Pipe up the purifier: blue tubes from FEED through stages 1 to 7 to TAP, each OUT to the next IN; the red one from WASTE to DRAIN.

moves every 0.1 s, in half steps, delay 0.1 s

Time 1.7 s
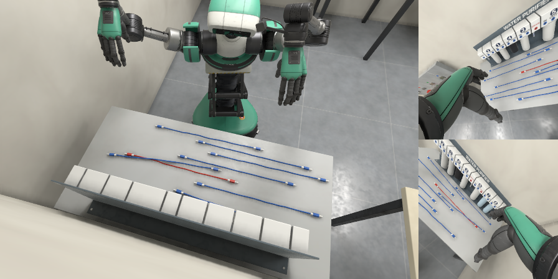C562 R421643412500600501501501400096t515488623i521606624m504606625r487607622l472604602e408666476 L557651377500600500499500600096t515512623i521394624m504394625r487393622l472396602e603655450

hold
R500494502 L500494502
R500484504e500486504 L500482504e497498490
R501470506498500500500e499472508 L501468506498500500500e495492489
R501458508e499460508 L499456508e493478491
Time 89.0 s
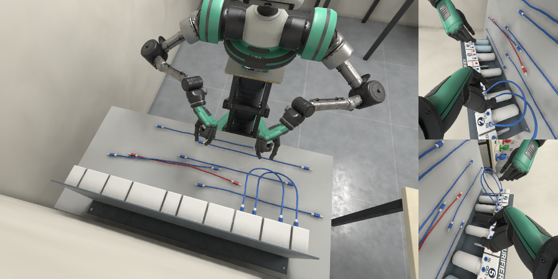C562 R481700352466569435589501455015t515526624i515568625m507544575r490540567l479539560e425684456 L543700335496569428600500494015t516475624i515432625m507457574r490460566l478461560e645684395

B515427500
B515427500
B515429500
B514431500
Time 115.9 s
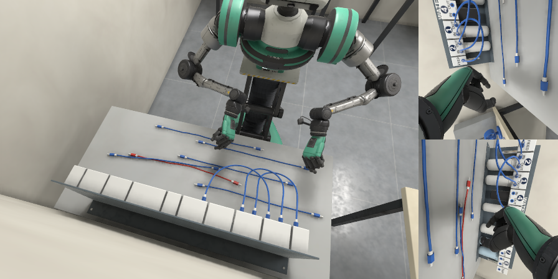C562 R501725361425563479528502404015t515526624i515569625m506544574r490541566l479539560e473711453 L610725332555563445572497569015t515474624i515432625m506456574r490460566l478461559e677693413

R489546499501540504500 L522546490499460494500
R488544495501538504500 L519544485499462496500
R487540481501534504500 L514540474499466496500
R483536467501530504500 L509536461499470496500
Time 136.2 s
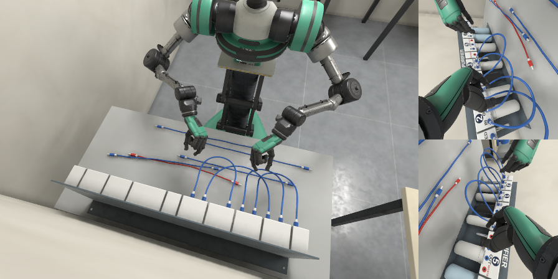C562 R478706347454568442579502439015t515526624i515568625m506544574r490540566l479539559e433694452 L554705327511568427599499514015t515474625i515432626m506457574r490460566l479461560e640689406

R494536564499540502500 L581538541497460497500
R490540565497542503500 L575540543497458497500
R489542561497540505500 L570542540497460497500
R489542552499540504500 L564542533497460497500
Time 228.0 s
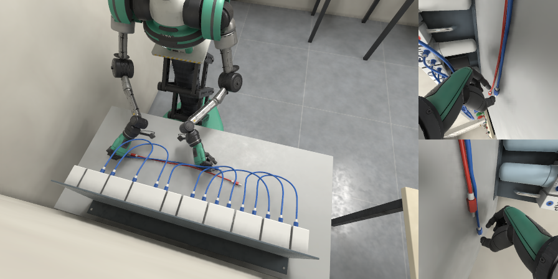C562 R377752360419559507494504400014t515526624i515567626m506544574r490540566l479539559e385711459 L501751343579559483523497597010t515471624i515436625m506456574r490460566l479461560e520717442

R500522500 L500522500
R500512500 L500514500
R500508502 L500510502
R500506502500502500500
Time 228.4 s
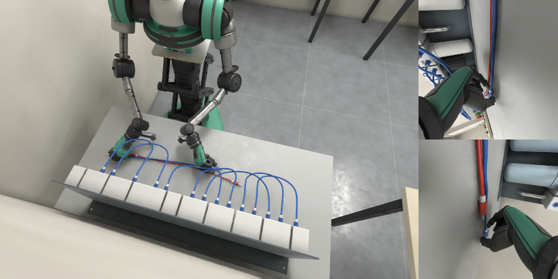C562 R377755360419559507494503400014t515526624i515568626m506544574r490540566l479539559e386711459 L501754343579559483523497597010t515471624i515436625m506456574r490460566l479461560e519717442

R500506500
hold
hold
Li500500501
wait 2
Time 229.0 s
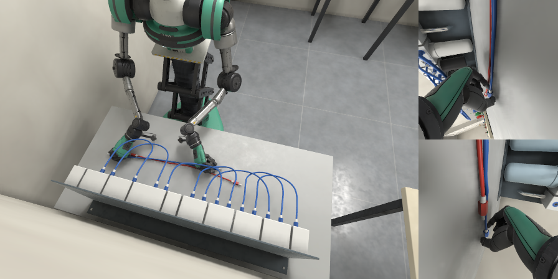C562 R377755360419559507494503400015t515526625i515568626m506544574r490540566l479539559e386711459 L501754343579558482523498597010t515471624i515436626m506457574r490460566l479461560e519717442

Rt500499500
Lt500502501i500497500
L502506500t500505501i500494500
L502504500t500504500i500493500
L502502500i500492500
Ri501500499 L501500498i500493500
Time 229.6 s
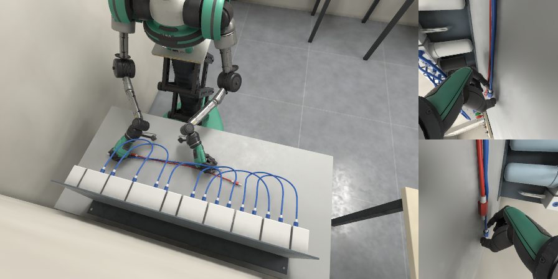C562 R377755360419558507494503400015t515525624i515568625m506544574r490540566l479539559e386711459 L501754343579559483523497597017t515475624i515431625m506456574r490460566l479461560e520717442

L501500498i500495500
Rt500501500
hold
Rt501505499i501499500 L502504500
Rt501510498i501493499m500500497r500500497l500500498 Li500500501
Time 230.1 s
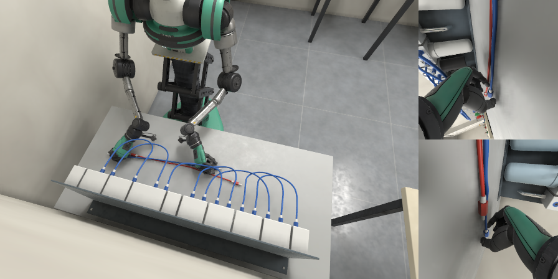C562 R377755360419558507493503400015t515526624i515568624m506544574r490540566l479539559e386711459 L501754343579559483523497597018t515475624i515428625m506456574r490460566l479461560e520717442

Rt501514496i502488497 L500506500
Rt501510497m500500497r500500497l500500497 L500506498502498500500i501501500
Rt500504499i501494499m500500497r500500497 Li501501500
Rt500494502i500503501m500500497r500500497l501501498 L502506500i501501500
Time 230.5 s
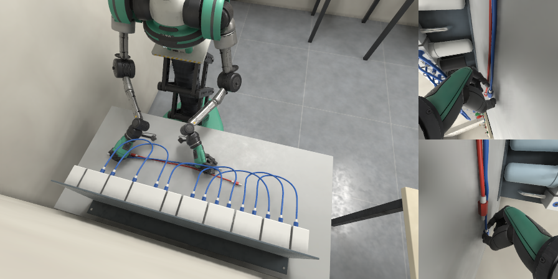C562 R377755360419559507494503400003t515536622i515563624m507544571r490540563l479540557e386711458 L501754343579558483523497597018t515476624i515429625m506457574r490460566l479461560e519717442

Rt500493502i500505501m500500497l500501498 Li501501500
Ri500505501m499500500r500501500l500501500 Li501502500
Rt500495500i500503501m500500502r500500502l500499502
Rt500497500m500500503r500500503 Li501503500
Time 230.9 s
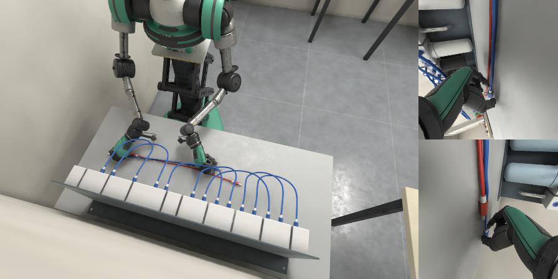C562 R377755361419559507493503400009t515530624i515564624m506544569r490541561l479541555e386711459 L501754343579559483523497597018t515476624i515429625m506457574r490460566l479461560e519717442

Rm500500503l500499502
Rt500502500i500502501m500500504r500500503l500499503 Lt500498500i501504500
Rt500504500i500499501 Lt501496500i501506500
Lt500496500
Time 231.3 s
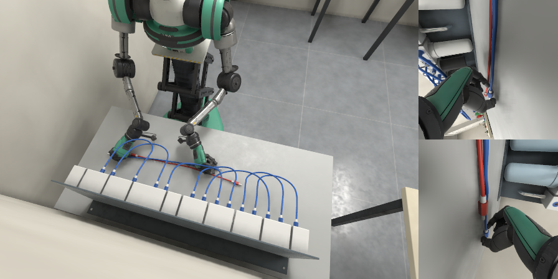C562 R377755361419559507494503400009t515529624i515564624m507543573r490540565l479539559e386711459 L501754343579559483523497597016t515474624i514429626m506457574r490460566l479461560e519717442

Rt500503501i500498501 Lt500497500i501507499
Rt500503501i500497501 Lt500497500i501508499
Rt500503500i500497500 Lt500497500
Rt500505500i501495500 Lt500497501i501507500
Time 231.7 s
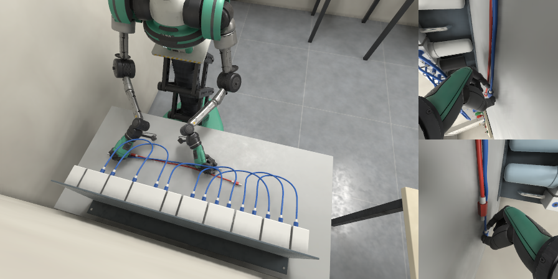C562 R377755360419559507494503400005t515532625i515562626m507543574r490540566l479539559e387711458 L501754343579558483523497597010t515470624i515433626m506457574r490460566l479461560e519717442

Rt500502499i500497499 Lt500497500i501507499
Rt500507498i501492498m500500499r500500499l500501499 Lt500496500i501508499
Rt501512496i502487495m500500497r500500497l501500497 Lt500495500i501509499
Rt502514495i503484494l501501497
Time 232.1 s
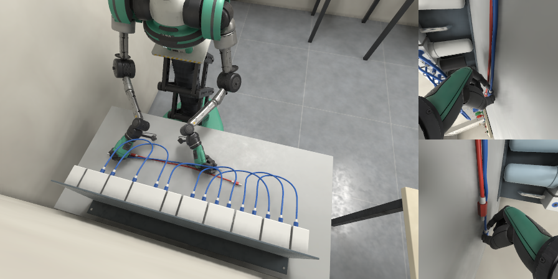C562 R377755360419559507494503400003t515534624i515561626m507544573r490540565l479539558e387711458 L501754343579558483523497597005t515466625i515436626m506457574r490460566l479461560e519717442

Rm500500497r500500497 Lt500495500i501509499
Rm500500497r500500497l501500498 Lt500496499i501508498
Rt501513496m500500497l500500498 Lt500490497i502514496m500500498r500500498l500500498
Rm500500497r500500497l500500498 Lt501485495i503520494m500500497r500500497l501500497
Lt502484494i504520493m500500497r500500497
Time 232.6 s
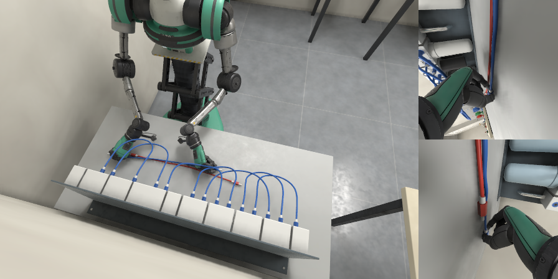C562 R377755360419559507494503400002t515535624i516560625m507544569r491540561l479540555e387711458 L501754343579558483523497597002t515464625i515437627m506456573r490460565l478461559e519717442

Rm500500497r500501497l500501498 Lm500500497r500500497l501499497
Lm500500497r500500497
Rm500500497l500501498 Lm500500497r500500497l501500498
Rm500500497r499501498 Lt501485495m500500497r500500497l500500498
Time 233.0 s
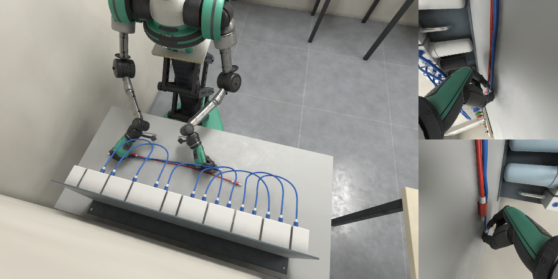C562 R377755360419559507494503400002t515535624i516560625m507544565r491541558l479541553e387711458 L501754343579558483523497597001t516463624i516438626m506456569r490460561l479460555e519717442

hold
R499504502t502516495i503482494m500501499r499501499l500501499 L501506504t501482493i503523492m500500497r500499497l500500498
R497496503t503524490i505474488r500501500 L501500504t503473488i505531486m500500497l500499498
R497486505t503526489i505472487e488498501 L501488504t503472487i506532485
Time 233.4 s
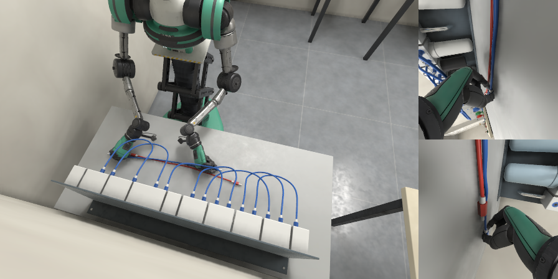C562 R377755360419559507494503400002t515535624i516560625m507545563r490542556l478542551e386711459 L501754343579558483523497597000t515463624i515439626m507456565r490459558l479460553e519717442

R499474511t503523491i505475489r500501500 L502474508500502500500m500499498r499499499
R503464520t502515495i503484494r500501499 L504464516500504500500t501478492i504524491m500499498r499499499l500499499
R507460535t502511497i502487496 L507460529500506500500t500486495i503516495
R512456549500500500500t501512496 L510458539500506500500r500499499l500499499
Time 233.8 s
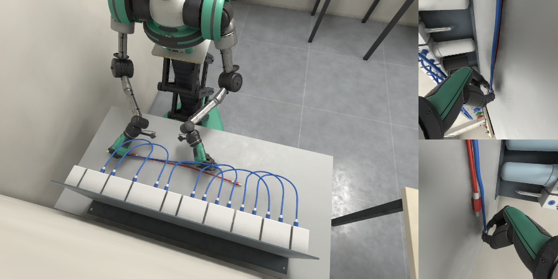C562 R377750363419559507494504400002t516535624i516559625m507545563r490543556l478542551e383712462 L502749345579559482525497597001t517463625i519440626m507455563r490459557l478459551e523717444

R516456562500498500500t501515495i502485495 L511458551500508502500t500484494i499518493
R520456571500496498500t501519493i502482493 L512458557502512501500t501481493i502521492r500498499
R521460575500492498500t501521492i503479491 L508462558502518501500t501478492i504523491
R520462573500488498500t502524491i504477490 L503464555500522500500t501475490i504525489
